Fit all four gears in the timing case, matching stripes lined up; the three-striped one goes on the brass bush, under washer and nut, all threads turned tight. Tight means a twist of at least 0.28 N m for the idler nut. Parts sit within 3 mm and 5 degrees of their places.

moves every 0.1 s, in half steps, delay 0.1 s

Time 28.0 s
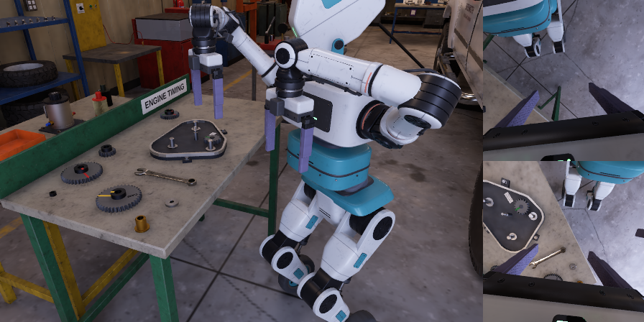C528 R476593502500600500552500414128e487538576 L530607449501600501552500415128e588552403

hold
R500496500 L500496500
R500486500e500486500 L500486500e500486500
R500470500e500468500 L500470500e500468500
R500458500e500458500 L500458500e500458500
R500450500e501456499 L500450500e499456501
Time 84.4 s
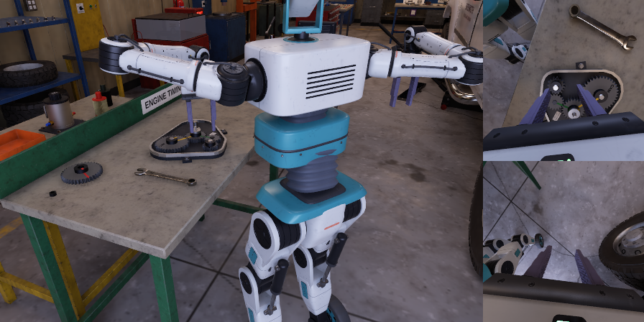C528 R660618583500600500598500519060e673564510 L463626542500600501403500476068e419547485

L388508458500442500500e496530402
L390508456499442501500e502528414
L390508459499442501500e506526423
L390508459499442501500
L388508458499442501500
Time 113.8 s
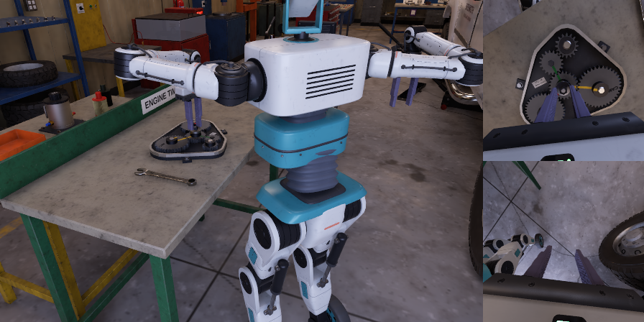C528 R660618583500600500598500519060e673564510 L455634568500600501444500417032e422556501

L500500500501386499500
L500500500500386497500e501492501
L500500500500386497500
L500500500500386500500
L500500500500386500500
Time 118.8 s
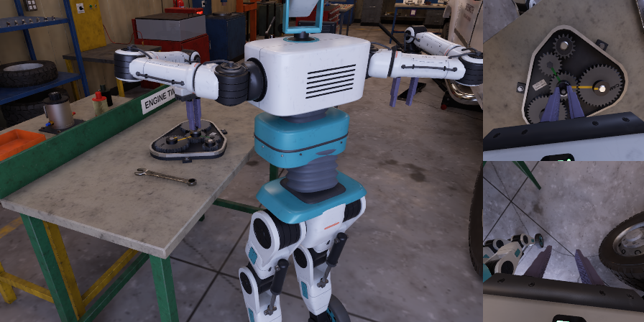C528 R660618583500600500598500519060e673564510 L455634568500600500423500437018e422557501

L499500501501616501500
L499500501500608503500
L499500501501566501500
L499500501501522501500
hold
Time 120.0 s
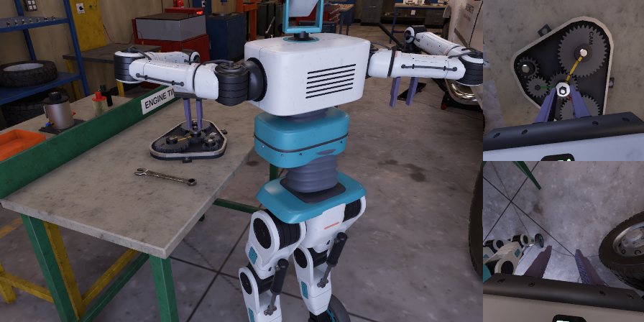C528 R660618583500600500598500519060e673564510 L455634568500600501404500527032e422558501

L500500500500474500500
L500500500500426500500e501492501
L500500500501396499500
L500500500501388499500
L500500500500386497500
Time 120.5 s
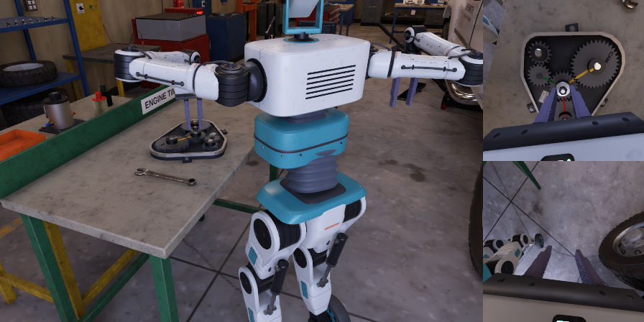C528 R660618583500600500598500519060e673565510 L455634568500600501405500469032e422557501

L500500500500386497500e501490501
L500500500501386499500
L501500499500386500500
L501500499500386497500
L500500500500386497500
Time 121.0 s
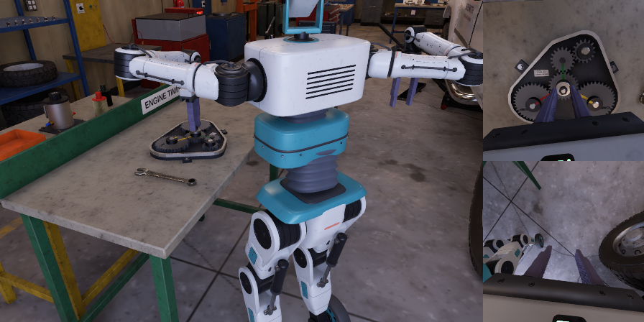C528 R660618583500600500598500519060e673565510 L455634568499600501483501401032e422556501

L500500500501386499500e501492501
L500500500500386500500
L501500501501386499500
L500502500501386499500
L500500500501386499500
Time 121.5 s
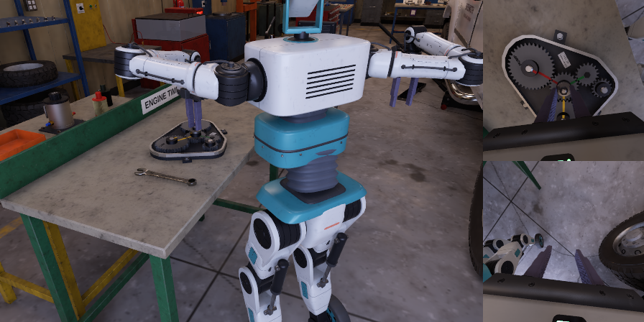C528 R660618583500600500598500519060e673564510 L455634568500600501580501440032e423555501

L500500500501386499500e501492501
L500500500500386497500
L500500500500386497500
L500500500500386500500
L500500500500386500500e501492501
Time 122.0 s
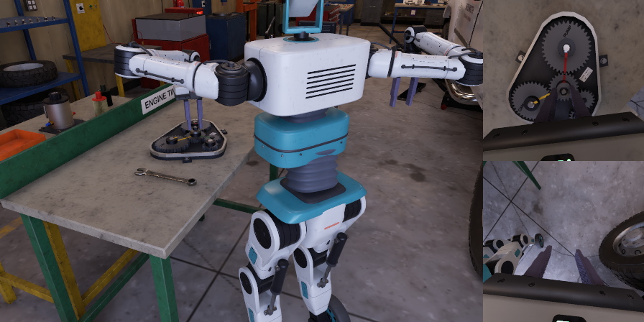C528 R660618583500600500598500519060e673564510 L455634568500600500590500543032e423554501

L500500500501386499500
L500500500501386499500
L500500500500386500500e501492501
L500500500499386499500
L500498500501412499500
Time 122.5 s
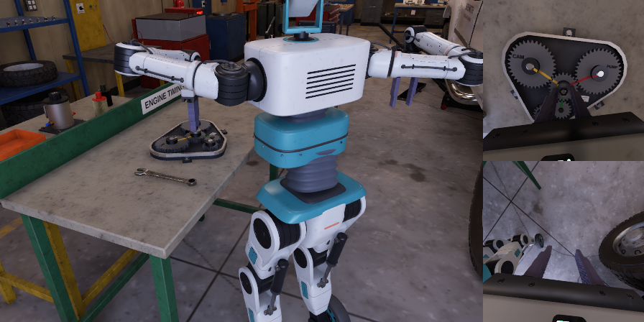C528 R660618583500600500598500519060e673564510 L455634568499600501504499600032e423553501

L500500500500458500500
L500500500500490500500
hold
hold
L500500500500500500468
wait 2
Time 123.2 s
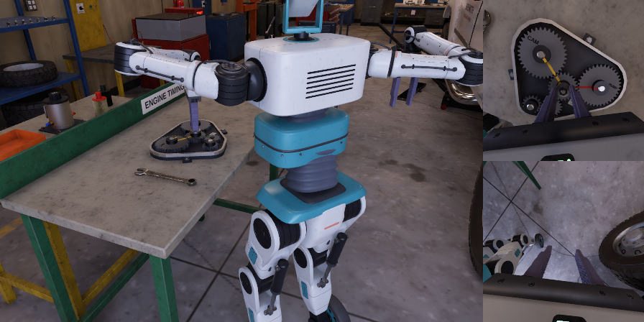C528 R660618583500600500598500519060e673564510 L455634568500600501474499597032e423552501

hold
hold
hold
L500500500500526500500
L500500500500574500500
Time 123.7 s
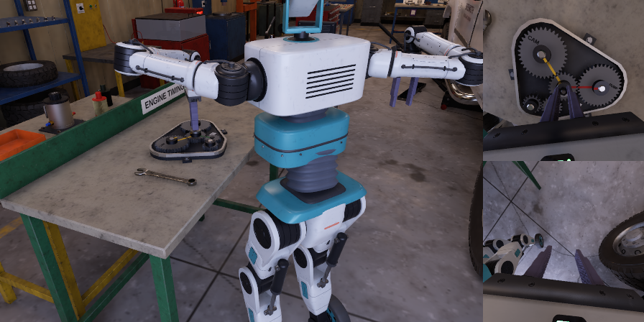C528 R660618583500600500598500519060e673564510 L455634568500600501474499597018e423552501

L500500500500604500500e500500500
L500500500499612501500
L500500500500614503500
L500500500500614503500
L500500500499614501500
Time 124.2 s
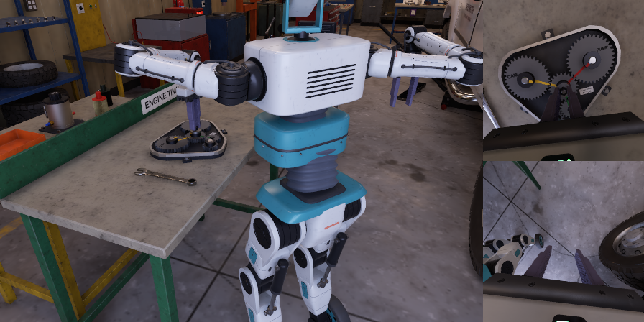C528 R660618583500600500598500519060e673564510 L455634568500600501560500580018e423553501

L500500500499614501500e500500500
L499500499499614501500
L499500499500614503500
L499500499500614503500
L499500499500614503500
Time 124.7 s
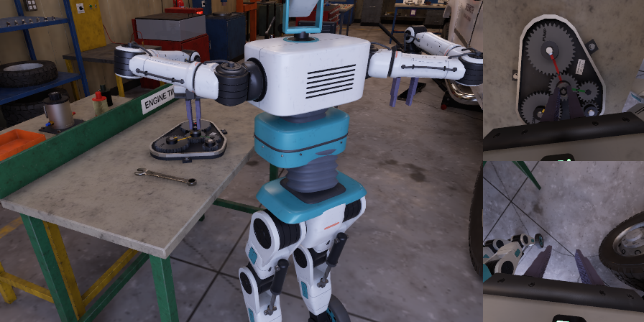C528 R660618583500600500598500519060e673564510 L455635568500600501599500484018e422555501

L497500500500614503500e500500500
L497500500500614503500
L497500500500614503500
L497500500500614503500
L497500500500614503500e500500500
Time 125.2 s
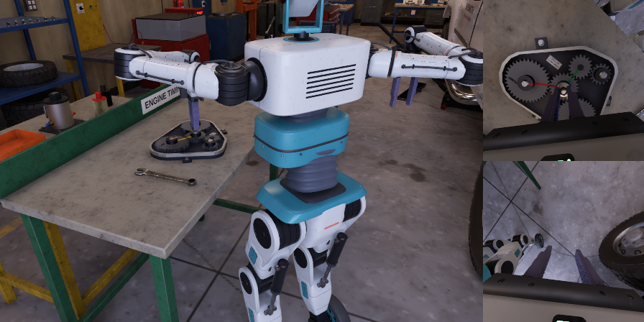C528 R660618583500600500598500519060e673564510 L455635568501600501531500405018e422556501

L497500500500614503500
L496500502502614504500
L496500502502614504500e500500500
L496500502500614503500
L497500503500614503500
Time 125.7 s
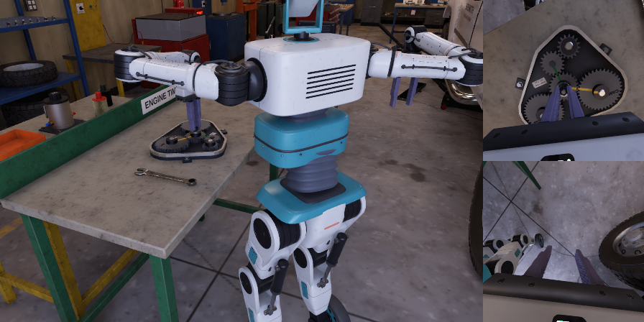C528 R660618583500600500598500519060e673564510 L455635568500600500430501429018e422557501

L497500503500614503500
L497500503500614503500e500498500
L497500503500588503500
L497500503501542501500
hold
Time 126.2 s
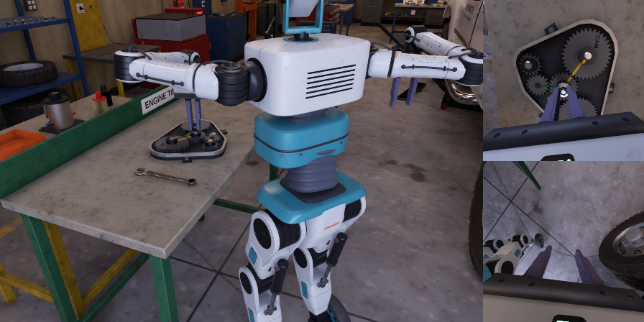C528 R660618583500600500598500519060e673564510 L455635568501600500402501522018e422557501

hold
L499500501501498501514
hold
hold
hold
hold
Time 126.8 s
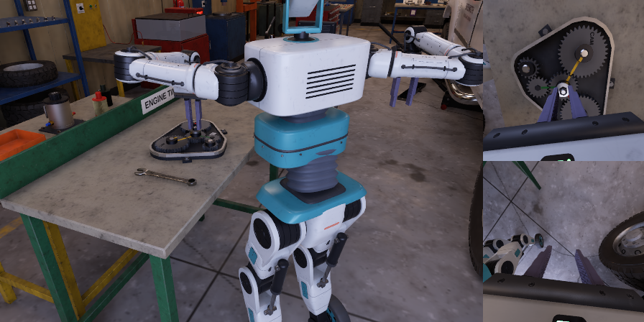C528 R660618583500600500598500519060e673564510 L455635568500600500403500526032e422557501

hold
L500500500500492500500
L500500500500454500500
L501500501500412500500
L501500501501394499500e501492501
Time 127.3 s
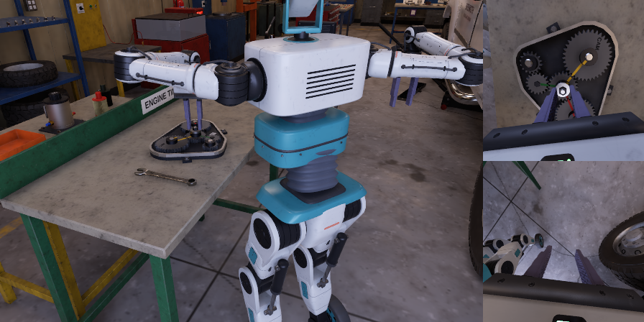C528 R660618583500600500598500519060e673564510 L455635568500600500400500502032e422557501

L500500500501392499500
L500500500501392499500
L500500500500390497500
L500500500500390497500
L500500500500390500500e500494500
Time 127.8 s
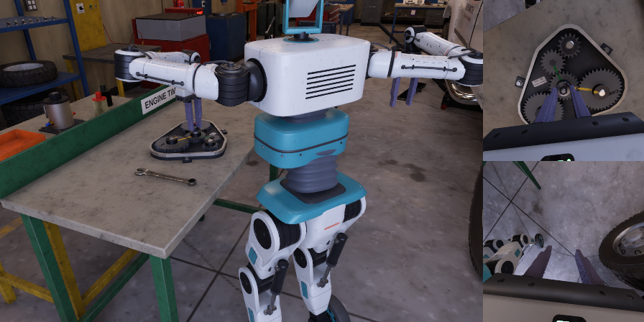C528 R660618583500600500598500519060e673565510 L455635568500600501448501415032e422557501

L500500500500390500500
L500500500501392499500
L501502499501392499500e501494501
L500500500501390499500
L500498500500390497500
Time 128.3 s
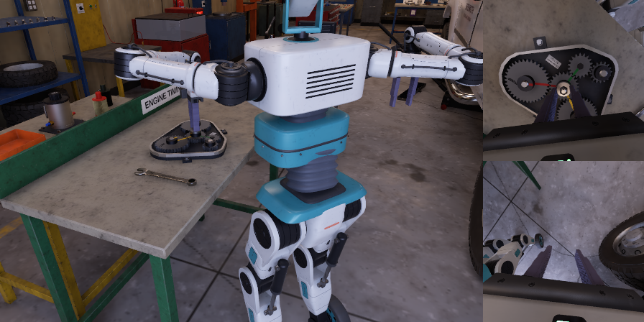C528 R660618583500600500598500519060e673564510 L455635568499600501548501412032e422556501

L500500500500390497500
L500500500501390499500e501494501
L500500500501390499500
L500500500501392499500
L500500500500392500500e501492501
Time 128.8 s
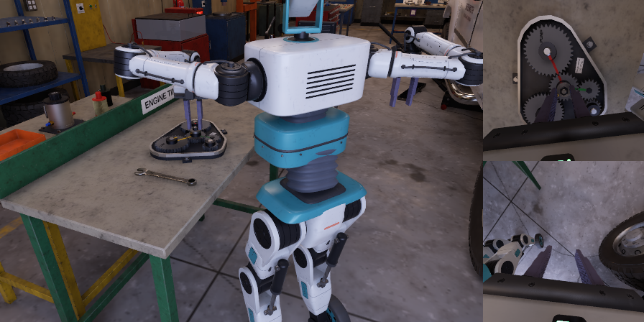C528 R660618583500600500598500519060e673564510 L455635568500600501600500498032e422555501

L500500500500390500500
L500500500501398499500
L500500500501438499500
L500500500500478500500
hold
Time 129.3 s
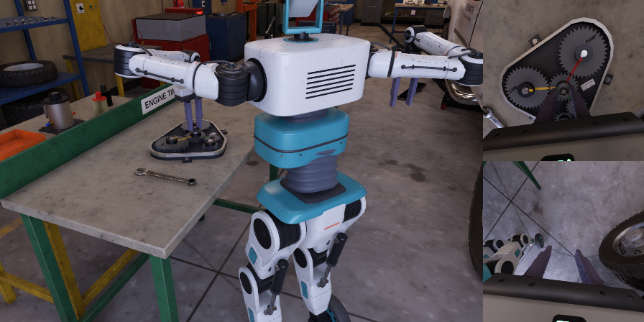C528 R660618583500600500598500519060e673564510 L455635568500600501571499570032e423554501

hold
L500500500500502500468
hold
hold
hold
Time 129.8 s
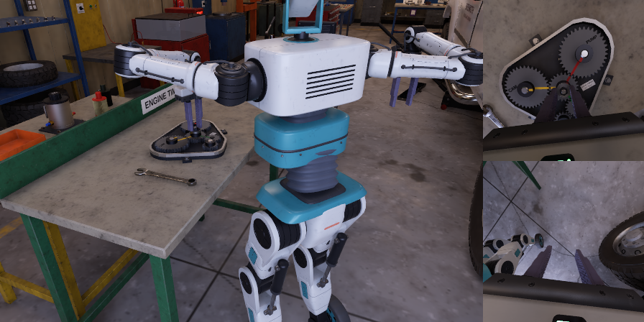C528 R660618583500600500598500519060e673564510 L455635568500600501571500570022e423554501

hold
hold
L500500500500508500500
L500500500500548500500
L500500500499590501500
L500500500499608501500e500498500
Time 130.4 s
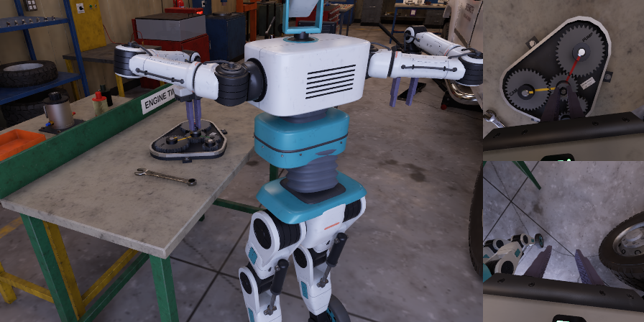C528 R660618583500600500598500519060e673564510 L455635568500600501581499558018e423554501

L499500499499612501500
L499500499500614503500
L499500499500614503500
L497500500500614503500
L497500500500614503500e500500500
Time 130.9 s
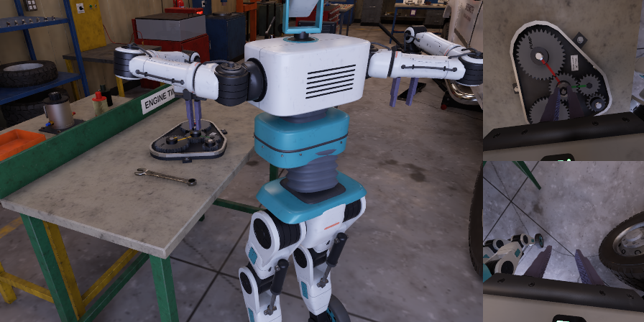C528 R660618583500600500598500519060e673564510 L455635568501600501590500457018e422555501

L497500500500614503500
L497500500500614503500
L497500500500614503500
L497500500502612504500e501494501
L497500500502612504500
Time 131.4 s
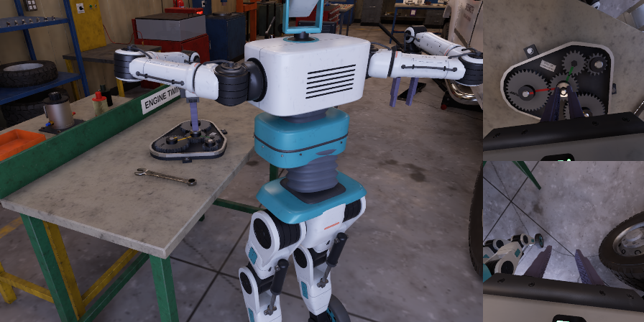C528 R660618583500600500598500519060e673564510 L455635568501600500503500400018e422557501

L496500502500614503500
L496500502500614503500
L496500502500614503500
L497500503500614503500
L497500503500604503500e500496500
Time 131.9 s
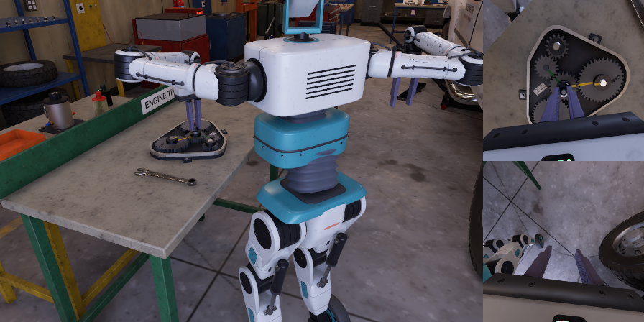C528 R660618583500600500598500519060e673565510 L455635568501600500413501450018e422557501

L497500503501566501500
hold
L499500501501506501500
hold
L499500501501502501540
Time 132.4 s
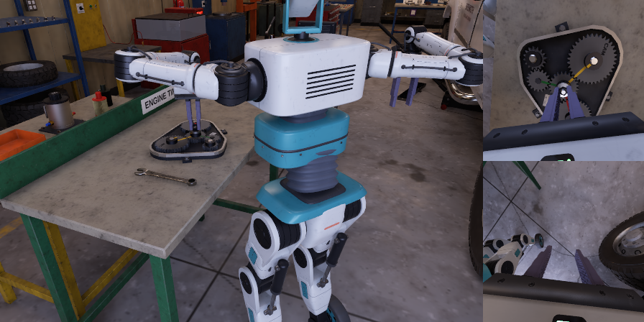C528 R660618583500600500598500519060e673564510 L455635568501600500400501498018e422557501

L499500501501502501540
L499500501501502501540
L499500501500502500540
L500500500500502500540
L500500500500500500532
L500500500
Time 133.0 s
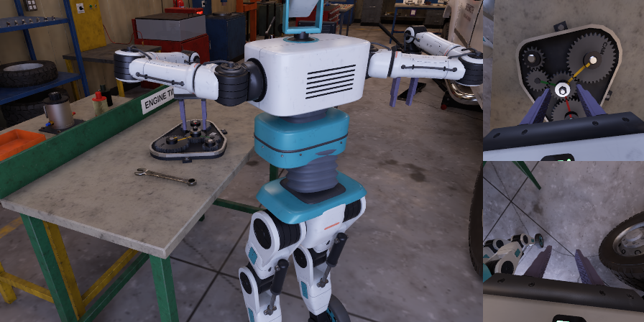C528 R660618583500600500598500519060e673564510 L455635568500600501400500499077e422557501

hold
L500496500
L501472499
L501446496
L503428473
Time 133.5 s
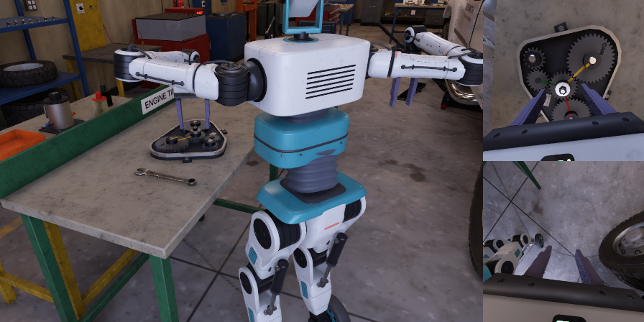C528 R660618583500600500598500519060e673564510 L455632568500600501400500499090e422556500

L507422446
L512436418
L513456402499500501500
L512472415e491488434
L508482439
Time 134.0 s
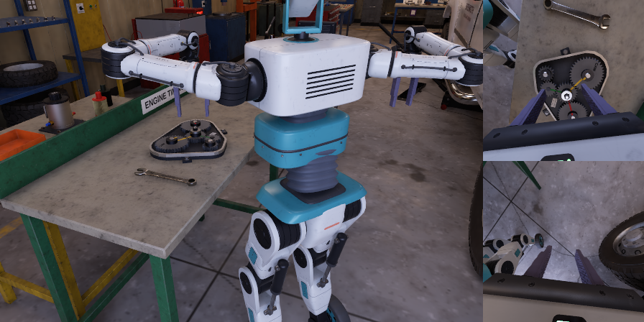C528 R660618583500600500598500519060e673564510 L457615551500600501400500499090e419550486

L505492469
hold
L500500500
hold
hold
